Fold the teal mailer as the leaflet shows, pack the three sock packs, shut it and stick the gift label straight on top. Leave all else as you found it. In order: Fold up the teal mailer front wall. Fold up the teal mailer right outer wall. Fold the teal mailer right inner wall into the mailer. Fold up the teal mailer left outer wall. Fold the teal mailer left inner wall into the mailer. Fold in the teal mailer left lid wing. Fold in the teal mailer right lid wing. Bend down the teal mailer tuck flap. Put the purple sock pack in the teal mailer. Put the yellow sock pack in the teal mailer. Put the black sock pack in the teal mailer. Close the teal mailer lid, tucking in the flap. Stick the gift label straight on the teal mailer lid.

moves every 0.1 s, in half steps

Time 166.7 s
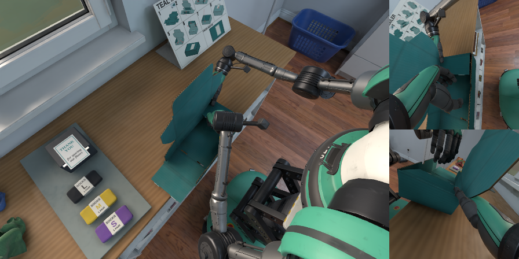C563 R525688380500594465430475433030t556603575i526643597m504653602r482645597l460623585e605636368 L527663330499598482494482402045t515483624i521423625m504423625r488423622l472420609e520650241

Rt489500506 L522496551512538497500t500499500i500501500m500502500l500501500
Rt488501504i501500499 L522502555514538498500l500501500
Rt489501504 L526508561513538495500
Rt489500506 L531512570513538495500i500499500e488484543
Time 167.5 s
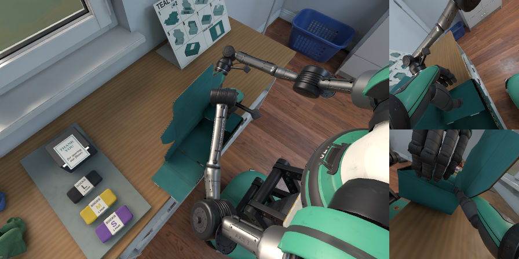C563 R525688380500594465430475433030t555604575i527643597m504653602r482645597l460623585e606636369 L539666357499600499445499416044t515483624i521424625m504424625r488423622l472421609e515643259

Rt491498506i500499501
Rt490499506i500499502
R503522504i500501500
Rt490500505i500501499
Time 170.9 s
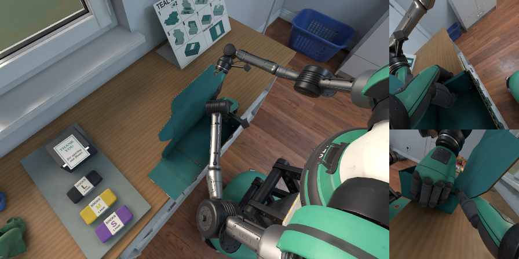C563 R525687381501595467429477433028t552605575i526643598m504653602r482645597l460623585e607636369 L538686360500600500442500419003t515464622i525447624m503445624r488443620l473441608e519645259

Ri502500499
Rt498501500i502500500 L498502499
Ri503500500 Lt504473488r500506498
Rt499500500
R502506501t499500500
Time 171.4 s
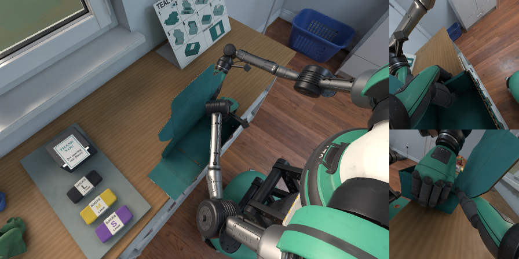C563 R525687381501595468429478433029t553605574i527643596m504653602r482645597l460623585e607636369 L538686360500600500441500419004t515464623i522446625m505445625r488444621l473441608e519645259

R502516501500502500500t499500500i502499502
R504522500t499500501
R507528499500502500500t498500502i501499502
R509532500500502500500t498499503i501499501
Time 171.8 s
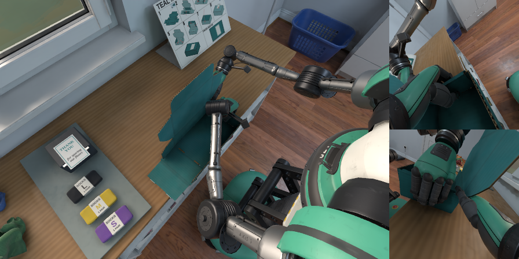C563 R525688381499594467428477435027t555606571i528643597m504653602r482645597l460623585e607636369 L538686360500600500441500419004t515464623i522446625m505445625r488444621l473441608e519645259

R509538500501502498500t499499503
R509536500t498497506i500499501
Rt497496509i500500499
R507530499i499501499
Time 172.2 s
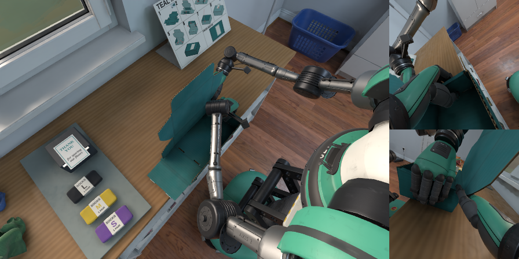C563 R525690382499594465427475436026t557607567i528642598m504653602r482645597l460623585e606636368 L538686360500600501441500419004t515464623i522446625m505445625r487444621l473441608e519645259

Rt496495511
R509526500t496495512i499501499 Lt505473488i497517492r501507497
R508496506509500500500t495494513i499500500
R509466518513502502500t497494512
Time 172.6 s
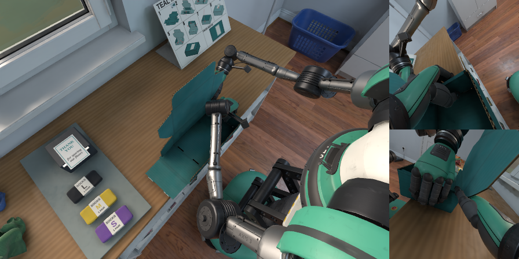C563 R526688382499594466427476436030t555604575i527644597m504653602r482645597l460623585e607636369 L538686360500600501441500419003t516465623i527448624m505446625r488444621l473441608e519645259

R521464543517504506500t497495510
R537480566519504507500t498497505
R550498577517502506500t498501500 Lt504470487i493515492m500508496
R556502578513502504500t502504495
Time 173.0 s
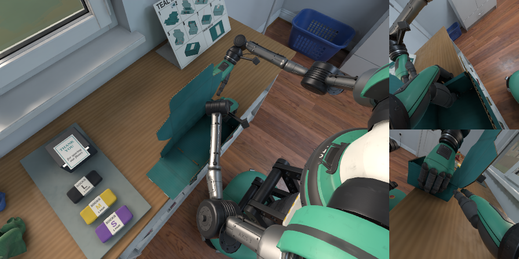C563 R533684396494597478426480435033t552601581i527644597m504653602r482645597l460623585e614635372 L538686360500600500442500419004t515466623i521448624m505446624r488445621l473441608e519645259

R557504576512502503500t503504494
R557506571510502503500 Lt506471487i502514494
R537506547t501501497
R516502519502500501500t502500499
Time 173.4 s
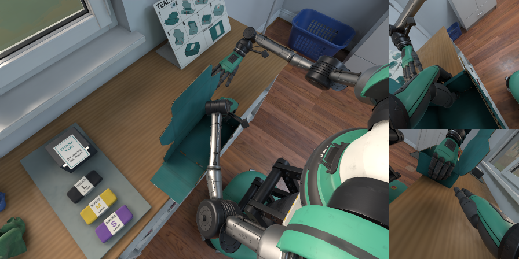C563 R542685408492598483426482435030t555604575i527644597m504653602r482645597l460623585e618632375 L538686360500600500442500419004t516466623i523447625m505446624r488446620l473441608e519645259

Rt500500499 Li498516492r500504499
R500500500
hold
R503498499 Lt504476491i498513494m500506497
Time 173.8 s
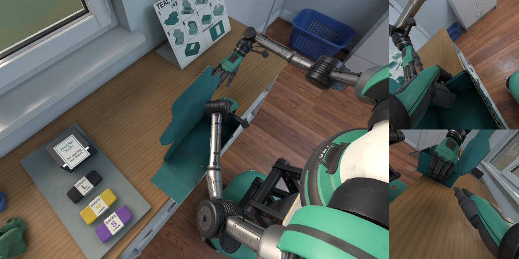C563 R543685409491598483426482435030t555604574i527644597m504653602r482645597l460623585e618632375 L538686360500600500442500419004t515466623i521447624m505446624r488446621l473441608e519645259

R527490495505500498500 Lt502491497i500505498m500502499r500501499
R557480492510500498500 Lt500501500i501500500m500499500r500499500
R569474486512500497500e595502497 Li502499500r500498500l500498500
R561470483511500496500 Lt500502500i501498500m500498500r500498500l500497500
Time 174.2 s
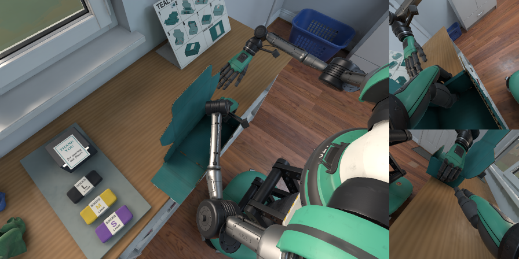C563 R553681407493599491425489434030t555604574i527644597m504653602r482645597l460623585e631633375 L538686360500600500442500419007t515468624i522446625m505445624r487445621l473440608e519645259

R550472479510500494500 Lt501502500i500498500m500497500r500497500l500496500
R542474478510500494500 L500496500t501504500i500493500m500493500r500494500l500495500
R530476474510500494500 L500466500t500510500i500487500m500487500r500491500l500490501
R523474471509502491500 L500428500t500511501i499485501m500486501r500490501l499489501
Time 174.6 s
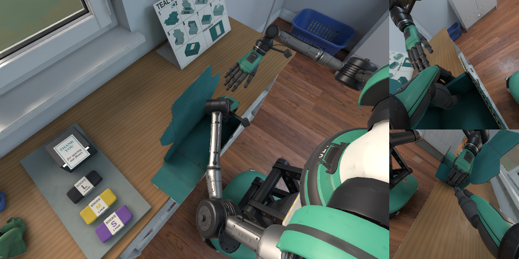C563 R561676403497600498425497434030t555604574i527644597m504653602r482645597l460623585e645631374 L538682360500600500442500419023t516474624i522436625m505436624r487437621l473432609e519645259

R513476468507502490500 L498406499t499506501r500489501
R507478468507502490500 L496406494
R499482466506502492500 L477436465498494499500r500495500
R492484465503502493500 L454470429498490499500l500499500
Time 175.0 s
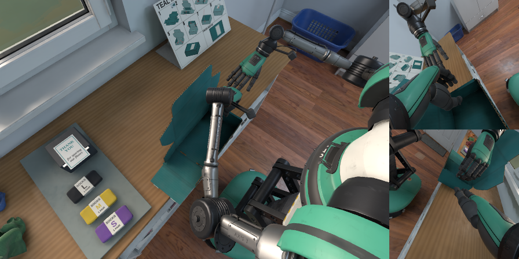C563 R563672397504600504424505435030t555604574i527644597m504653602r482645597l460623585e650628374 L535666355500600500444500417035t515478625i521429626m505428625r487428621l472426609e515642259

R489488468503502495500 L439492404498488499500
R488490470504502495500 L436498398500488500500
R488492470504502495500 L436500398498490499500
R486490469 L437502401498490499500
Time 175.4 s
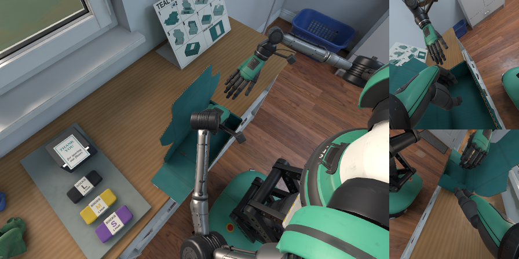C563 R560670390507600506423510437030t555604574i527644597m504653602r482645597l460623585e650628374 L523665335500600501451500413035t515478625i521429626m505428625r487428621l472426609e509643238

R482488463503500495500 L447502417498492499500
R479486457505500494500 L456502435500494500500
R475486450506500492500 L461502446501496498500
R472486447506500492500 L461504446501496498500
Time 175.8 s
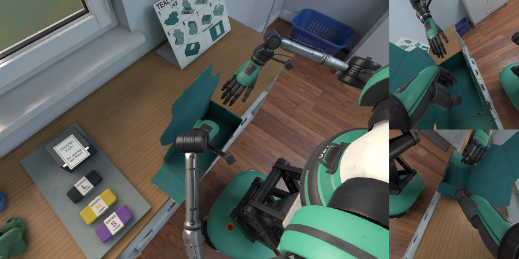C563 R557667383512599510424515437030t555604574i527644597m504653602r482645597l460623585e647630374 L515665322500600502454502411035t515478625i521429626m505428625r487428621l472426609e507641222

R462494435506500492500 L456504435502494496500
R453504422507500490500 L447504421504492497500
R450516419510500489500 L442504412505492498500e511462403
R451528426509500491500 L440504412505492498500e516456406
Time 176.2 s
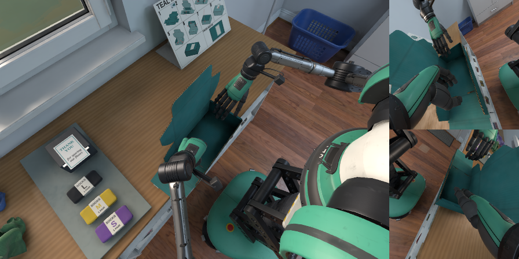C563 R547669366520597516425526439030t555604574i527644597m504653602r482645597l460623585e636634373 L503665305502600506459506409035t515478625i521429626m505428625r487428621l472426609e509634204

R459540443506500492500 L446504419504492497500
R468548460505500494500 L450504429504492497500
R475558473504500495500 L453506436504494497500
R482562482504500497500 L455506436504494497500
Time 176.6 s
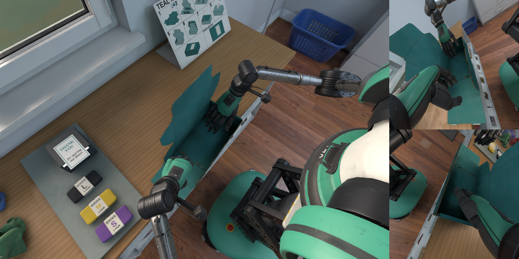C563 R541679358525595520427532440030t555604574i527644597m504653602r482645597l460623585e627639370 L493666290503599510464510407035t515478625i521429626m505428625r487428621l472426609e512625189

R493558492 L459506438503494499500
R503552499 L461504443503494499500
R512548508 L461504446503496499500
R518550513501500498500 L464506450504496497500
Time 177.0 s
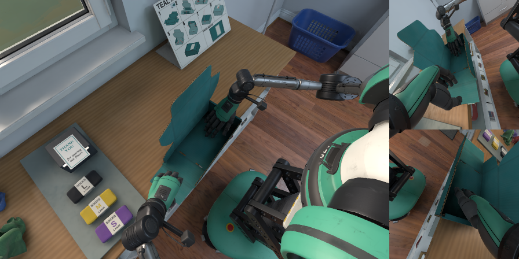C563 R541688358522596519426529440033t555604574i527644596m505660594r482646596l460623585e628641367 L485666278504599513468514406035t515478625i521429626m505428625r487428621l472426609e518621181

R515544510m499496505 L475506468
R511534505m499494508r500498502 L488504488
Rm499492510r501497504
Ri500496504m499491512r501496505
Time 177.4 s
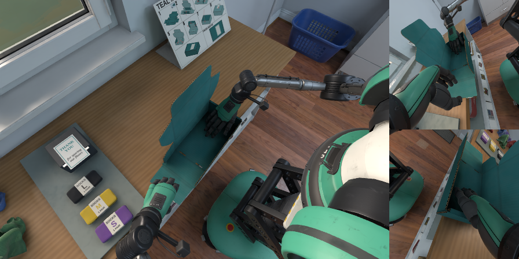C563 R541690359518597517425524439035t555604574i527646593m505662590r482648594l460623585e632641367 L484667275504599514469515406035t515478625i521429626m505428625r487428621l472426609e520621180

Ri500496505m498489514 L496500503
Ri500495506m498488516r500495506
Ri500496505m498487517r500495506 Lt503499500i500496500
Ri500495506m498486517r500494507 Lt526486498i501479499m499489503r500496501
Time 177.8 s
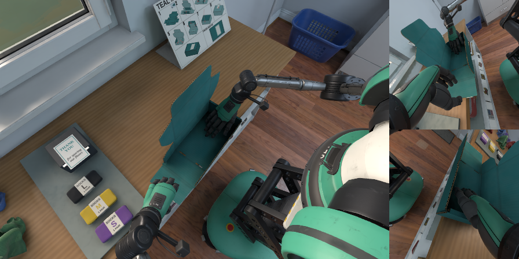C563 R541690359517597516425524439034t555604574i527645594m505661592r482647595l460623585e632641367 L483667275504599514469514406035t515478625i521428626m505428625r487428621l472426609e520621180

Ri500495506m498486517 Lt547466487i503455492m499461502r499483502l497492499
Ri500495506m498485518r500494507 Lt549447470i505439477m500438492r497451494l493477494
Ri500495506m497484519 Lt525438457i504455478m500438480r496437479l490461484
Rm497483519 Lt496446459i502475483m501461480r496448475l491464480
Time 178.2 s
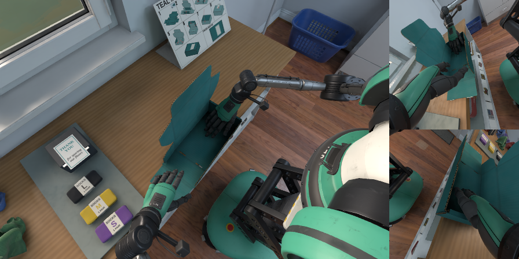C563 R541690359517597516425523438033t555604574i527644597m505659594r482645597l460623585e632641367 L483667275504599514469514406040t571419592i526366606m504362616r484372612l464396601e520621180

Ri500495505m497483519 Lt486466473i501491492m500482487l495477485
Ri500496504m497482520 Lt490486489i501493492m500490490r499490491l498492493
Ri500496504m498480520r501496504 Lt494495497m500493493l499495495
R511528505m498479521 L497498516t497499500l499496496
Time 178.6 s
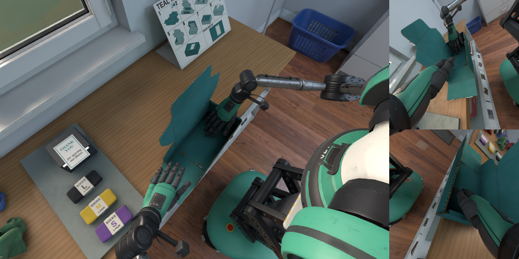C563 R541690358516597516425523438032t555604574i527643597m505658596r482644598l460623585e632641367 L483667275504599514469514406028t557396573i527358597m504348603r482355597l461380588e520621180

R511534505m498478522 L493494543501498498500t497500501
R513536506m498477522 L484492566503496499500t499500501
R513538506m497476523 L474494572505494498500
R513538506 L460498570
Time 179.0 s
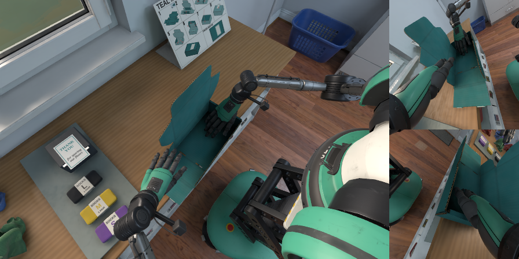C563 R540690358515598515424521438032t555604574i527643598m505658596r482644598l460623585e633641367 L480665287505599516472517406029t556396574i527357596m504347602r482355598l460377585e513623186

Ri500497503m497475524r501497503 L441500563
Rm497474524 L429502559t501500500
Rm497473524 L426506558
Rm497472525r501498502 L432518545r498503503
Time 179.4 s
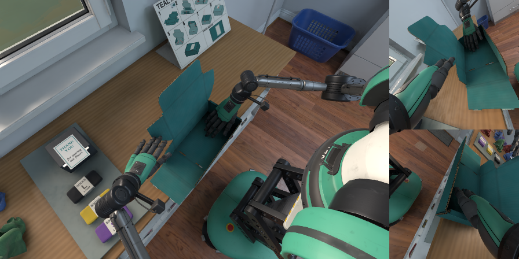C563 R540690358514598515424520438031t555604574i526642598m504657597r482644599l460623585e633641367 L466666298505599516471517406030t557396574i527357596m504347602r485355598l460377585e505629202

Rm497471525 L447544519t497499500r497500498
Rm498470525 L462568495r497502501
Rm498469526 L473578487t500500501m498499499r499498497
L483576490m499500500
